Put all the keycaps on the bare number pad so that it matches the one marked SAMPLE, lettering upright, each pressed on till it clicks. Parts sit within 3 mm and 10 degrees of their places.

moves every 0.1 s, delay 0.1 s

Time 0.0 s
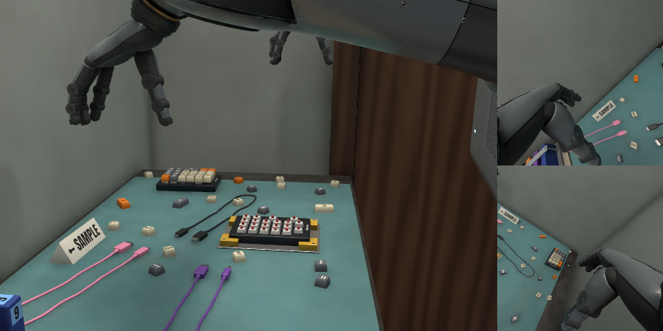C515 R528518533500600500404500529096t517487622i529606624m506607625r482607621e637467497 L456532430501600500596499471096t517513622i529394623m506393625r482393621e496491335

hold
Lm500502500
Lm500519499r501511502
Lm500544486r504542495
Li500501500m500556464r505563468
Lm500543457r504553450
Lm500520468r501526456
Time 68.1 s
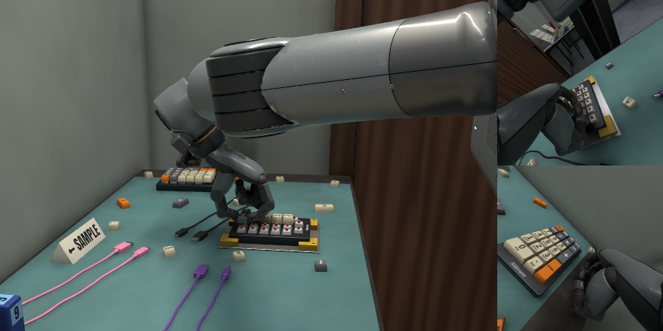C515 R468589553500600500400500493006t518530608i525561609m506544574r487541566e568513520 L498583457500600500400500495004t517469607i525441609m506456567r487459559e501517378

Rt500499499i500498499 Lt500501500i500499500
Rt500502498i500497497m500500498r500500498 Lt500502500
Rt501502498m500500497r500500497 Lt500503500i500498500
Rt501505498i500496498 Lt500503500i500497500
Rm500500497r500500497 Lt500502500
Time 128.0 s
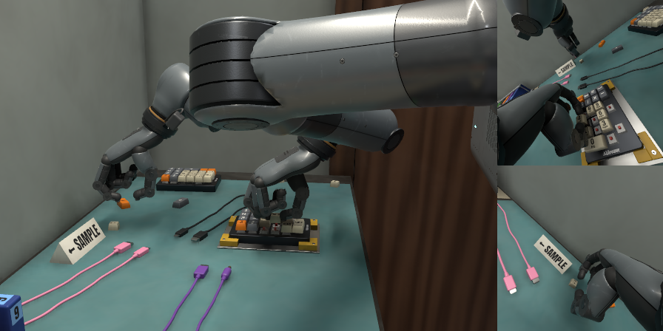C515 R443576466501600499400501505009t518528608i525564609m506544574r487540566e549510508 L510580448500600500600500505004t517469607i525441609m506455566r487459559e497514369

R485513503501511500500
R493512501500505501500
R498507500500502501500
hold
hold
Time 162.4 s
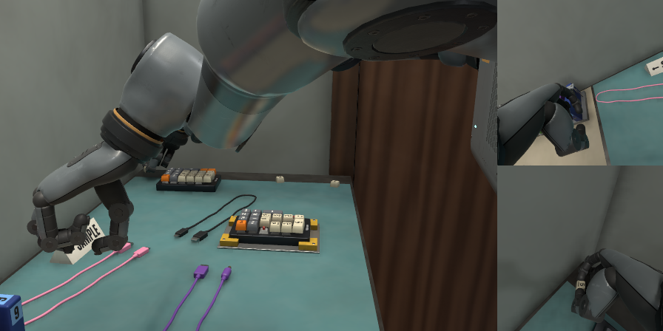C515 R437584550456588484482509598005t518530607i525559608m506544570r487541562e542509502 L453563380500600500599500515009t517472608i526436609m506456574r487460567e512493301

R504475490500493500500
R509483482500488500500m500500497r500501498
R514494474499482500500
R518499467499478501500e524480517
R520499463499475501500
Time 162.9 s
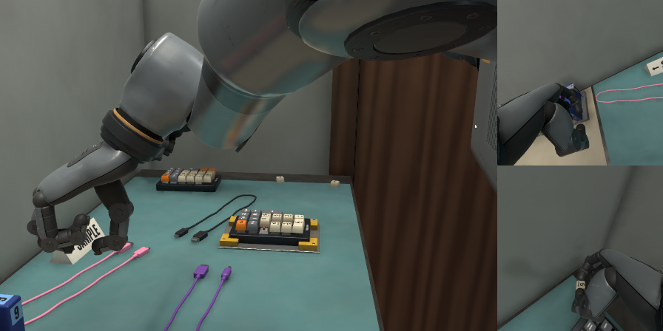C515 R442576541460588475462508592005t517530607i525559609m506544566r487541559e551498509 L453563380500600500599500515009t517472608i526436609m506456574r487460567e512493301

R521499460499473500500
R521499460499473500500e522491512
R521499460500473501500e521494511
R521500461500473501500e516495508
R521499461500473500500e513496506
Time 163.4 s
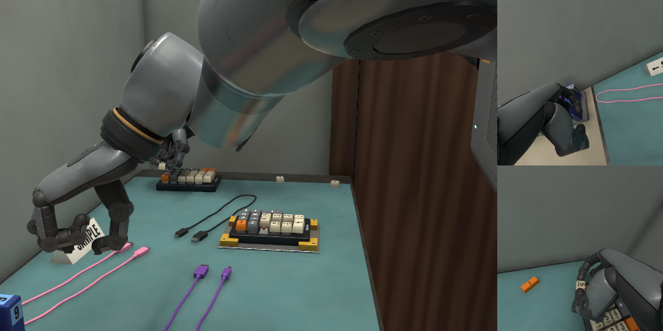C515 R453576520476588460423508564005t517530607i525559609m506544566r487541559e563491516 L453563380500600500599500515009t517472608i526436609m506456574r487460567e512493301

R520501461500474500500e512501506
R518506464500476500500e509509506
R516512469499479500500e505514505
R512515478499485500500e503515504
R507515487500491500500
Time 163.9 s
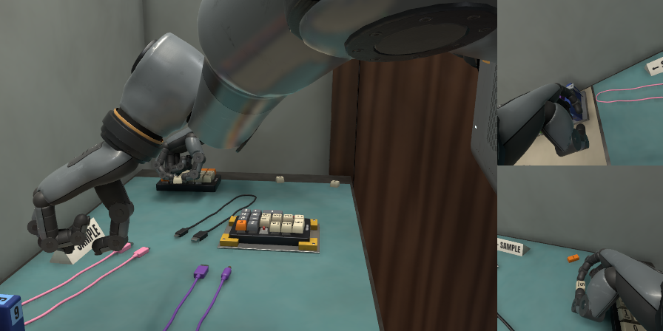C515 R463580501495588453404508526005t517530607i525559609m506544566r487541559e568493519 L453563380500600500599500515009t517472608i526436609m506456574r487460567e512493301

R503511493500495499500
R501508497
R500510500
R501514500
R500512500
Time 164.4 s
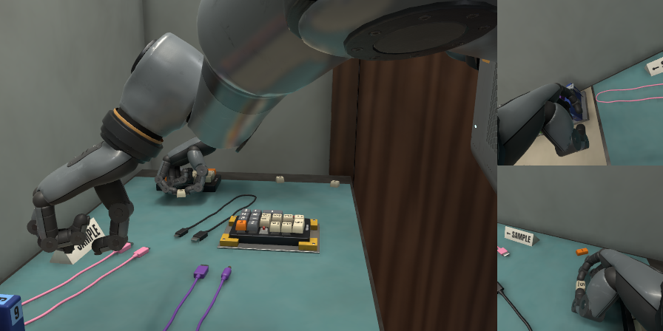C515 R464586499499588453402509520005t517530607i525559609m506544566r487541559e567498519 L453563380500600500599500515009t517472608i526436609m506456574r487460567e512493301

R500508500t500502500
Rt500501500i500499500
Rt500499500i500501500
Rt500499500i500502500
Rt500498500i500503500
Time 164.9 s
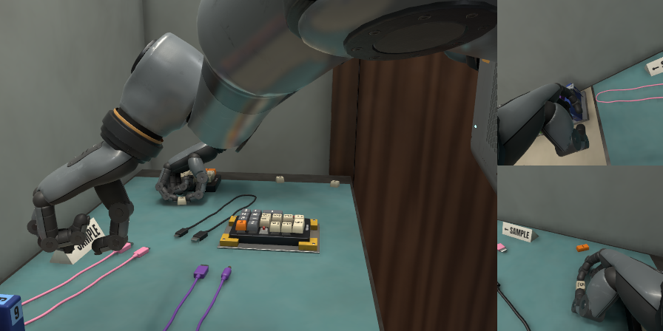C515 R464589498499588453402509520006t517530607i525560609m506544566r487541559e567500519 L453563380500600500599500515009t517472608i526436609m506456574r487460567e512493301

Rt500497500i500503500
Rt500496500i500506500m500500503r500499503
Rm500500506r500499505
Rt500499500m500500506r500499506
Rm500500506r500500505
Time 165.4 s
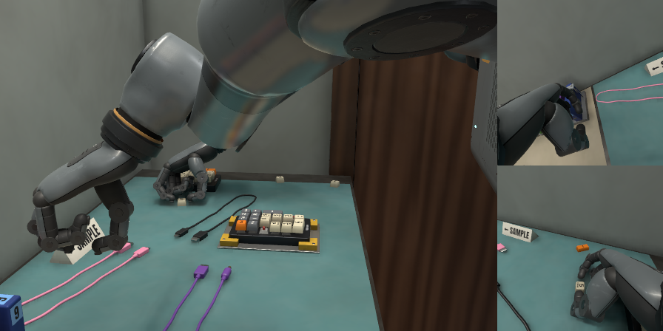C515 R464589499499588453402509520013t517526607i526566609m506544570r487540562e567500519 L453563380500600500599500515009t517472608i526436609m506456574r487460567e512493301

hold
R500495500
R500490500m500500501r500500501
R500487500
R500488500501500500500
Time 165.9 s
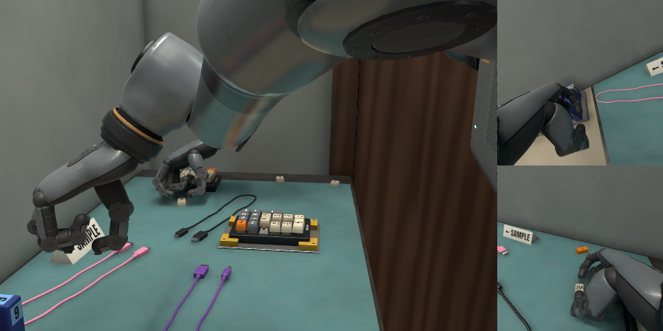C515 R464586499499588453402509520013t517526607i526567609m506544574r487540566e567499519 L453563380500600500599500515009t517472608i526436609m506456574r487460567e512493301

R500490500508500500500
R500494499514500499500e491470490
R501495497517499499500e491473490
R501496497518499500500e500492498
R501497498519500500500e504505503
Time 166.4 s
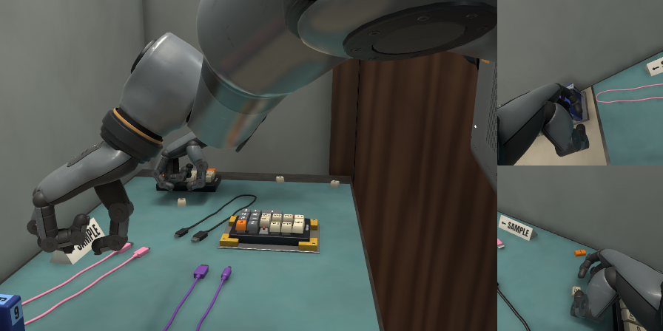C515 R464582499500596473402506521013t517526607i526567609m506544575r487540567e565489517 L453563380500600500599500515009t517472608i526436609m506456574r487460567e512493301

R501497500518500500500
R499495500517500500500
R499497499512500500500
hold
hold
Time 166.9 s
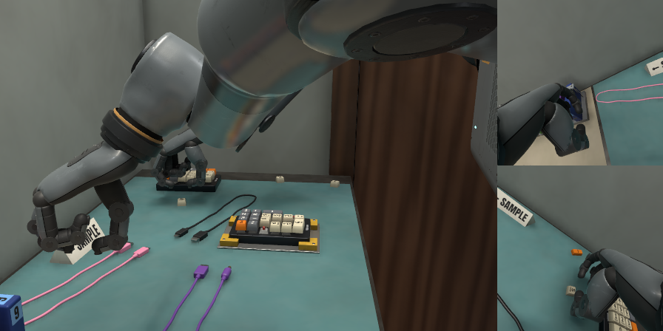C515 R464580500500600500403500522013t517526607i526567609m506544575r487540567e566490517 L453563380500600500599500515009t517472608i526436609m506456574r487460567e512493301

hold
hold
R500509500500494500500t500502500i500498500
R499517501500489500500i500498499
R499519501500492500500t501503499i500497499m500500497r500500497
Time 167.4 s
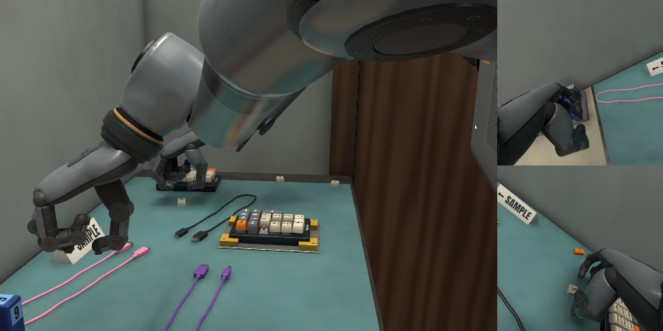C515 R464583500500600500401500516011t517527607i526566609m506544575r487540567e565491517 L453563380500600500599500515009t517472608i526436609m506456574r487460567e512493301

R500515501t500499500i500499500m500500501r500499500
R500510500t500501500i500498500m500500499r500500499
R500506500t500500501i500500501m500500502r500500502
Rt500501500i500499500m500501500r500501500
Ri500501500m500500501r500500501
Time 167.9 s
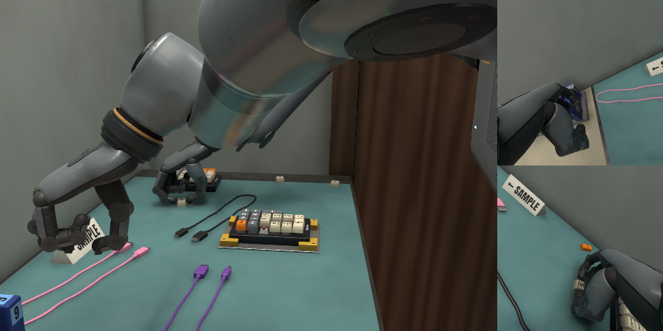C515 R464589500500600500401500512009t517528608i525564609m506544574r487540566e563495517 L453563380500600500599500515009t517472608i526436609m506456574r487460567e512493301

hold
Rt500502500i500497500
Rt500504500i500495500
hold
Rt500503500i500495500
Rt500499500i500499500
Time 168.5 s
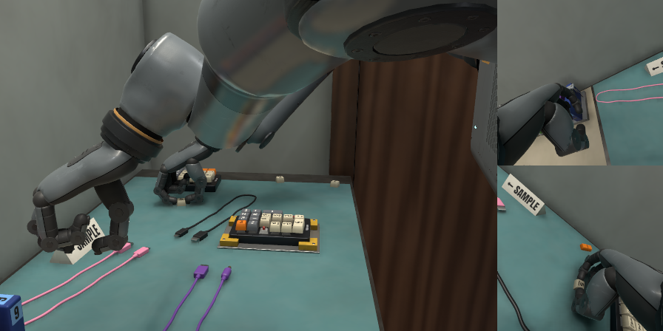C515 R464589500500600500401500512004t517531607i525560609m506544575r487540567e564495517 L453563380500600500599500515009t517472608i526436609m506456574r487460567e512493301

Rt500501499i500497498m500500497r500500498
Rr500500497
R500497500t501504498i500496498m500500497
R500491500t501504499m500500497r500500497
R500485500m500500497r500500497
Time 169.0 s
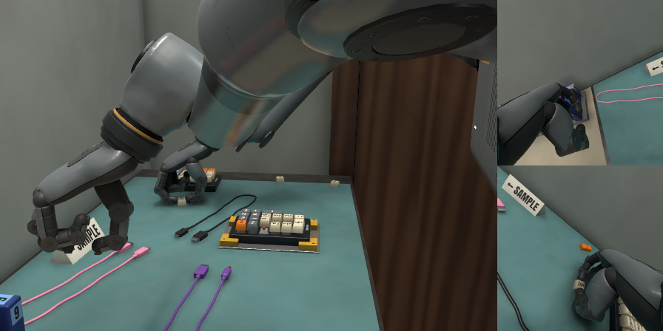C515 R464588500500600500401500512004t517531607i525559609m506544572r487540564e564495517 L453563380500600500599500515009t517472608i526436609m506456574r487460567e512493301

R501482499m500500497e503486499
R501488499m500500497r500500497
hold
hold
Rt500503499m500500498r500501499
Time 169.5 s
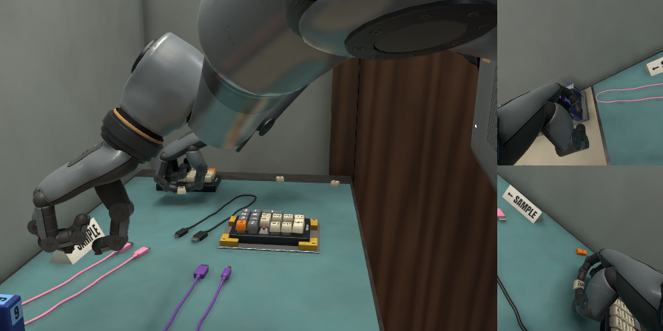C515 R464583500500600500401500512004t518531607i525559609m506544567r487540560e565491517 L453563380500600500599500515009t517472608i526436609m506456574r487460567e512493301

R500498499500499500500
R503491497500497500500
R507484493500494500500
R514483486500488500500
R521486480500482500500
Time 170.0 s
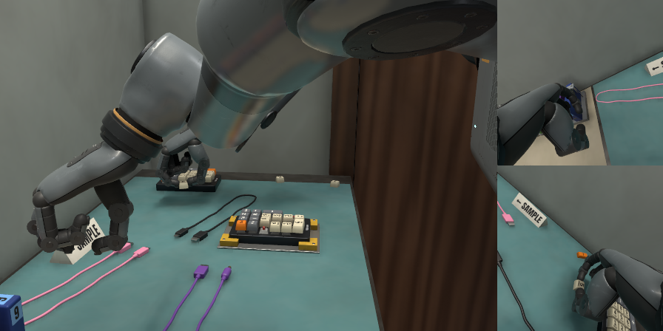C515 R466579498500600500400500505004t517531607i525559609m506544566r487541559e567488517 L453563380500600500599500515009t517472608i526436609m506456574r487460567e512493301

R526491475500478501500
R529496472500475501500e516491503
R530499470500474500500e514495503
R530500469499474500500e511494502
R530500469499473500500e507492500
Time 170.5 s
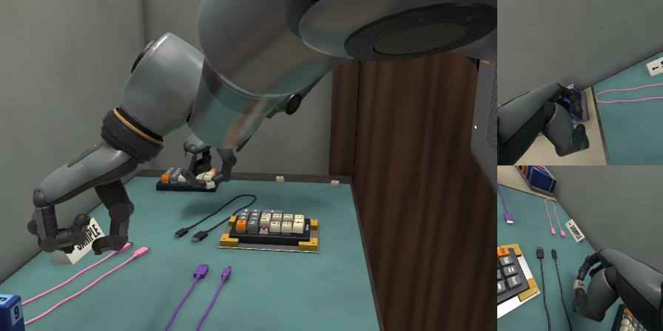C515 R480576484499600500407500463004t517531607i525559609m506544566r487541559e575483519 L453563380500600500599500515009t517472608i526436609m506456574r487460567e512493301

R531500470500473499500e504494499
R531500469501473499500e505499501
R531500469500473500500e505504503
R531500469500473500500e503506503
R531500470500474499500e501506502
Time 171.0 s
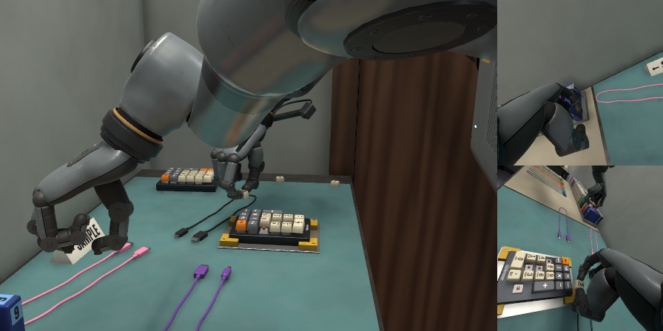C515 R496576467499600500436499423004t517531607i525559609m506544566r487541559e579481519 L453563380500600500599500515009t517472608i526436609m506456574r487460567e512493301

R528500473500476499500e498505501
R524501476500479499500e495504500
R517507483500485499500e492503499
R511512490500491499500
R505511495499496500500
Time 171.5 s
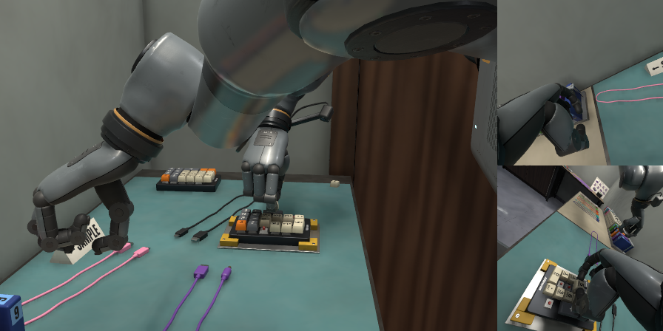C515 R508578455500600501468500405004t517531607i525559609m506544566r487541559e578484520 L453563380500600500599500515009t517472608i526436609m506456574r487460567e512493301

R501506498
R500502500
hold
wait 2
R500502500
R501503500500502500500
